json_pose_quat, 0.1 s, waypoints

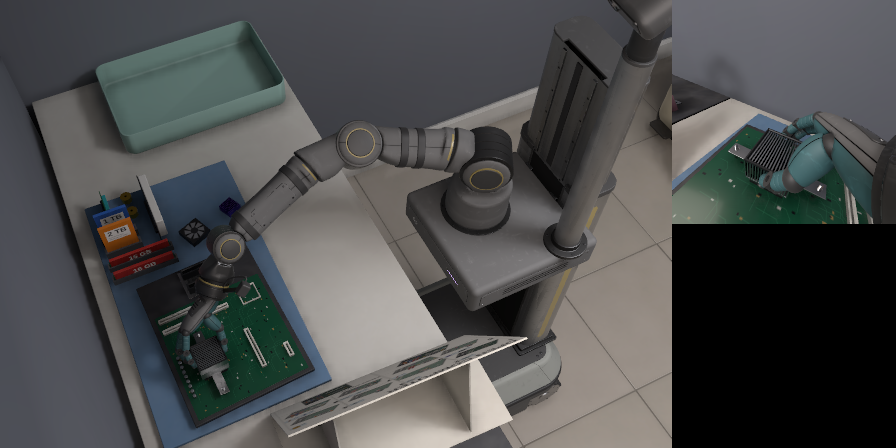R 698 76 73, -1 57 -82, 100 5 3, 50, tips 13 8 104, 20 70 105, 5 70 105. Base. Camera 729 776 1398, -23 -53 -81, -90 43 -2
{"arm": {"position": [0.698, 0.076, 0.073], "rotation": [0.207, -0.653, -0.696, -0.215], "gripper": 0.050, "thumb": [0.013, 0.008, 0.104], "index": [0.020, 0.070, 0.105], "middle": [0.005, 0.070, 0.105]}, "base": [0.000, 0.000, 0.000]}

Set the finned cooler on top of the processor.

{"arm": {"position": [0.697, 0.076, 0.072], "gripper": 0.038, "thumb": [0.013, 0.007, 0.104]}}
